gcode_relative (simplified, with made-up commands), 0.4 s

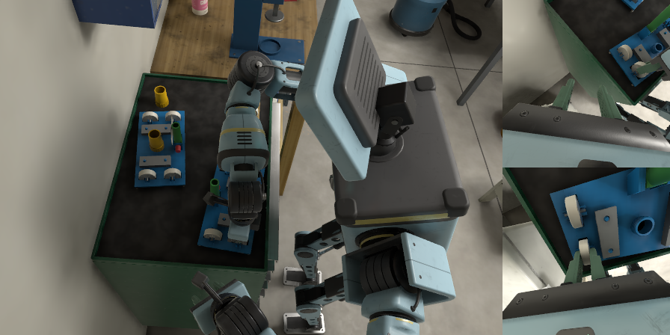R 359 105 56, 1 0 -100, -13 -99 0, 15. L 425 282 124, 36 -44 -82, -79 -61 -2, 44. Base. Camera 381 518 1023, -4 -54 -84, -100 -4 7

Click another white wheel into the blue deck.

T1 G91 G1 X-0.5 Y0.2 Z-18.7 A0.0 B0.0 C0.0 S0.7
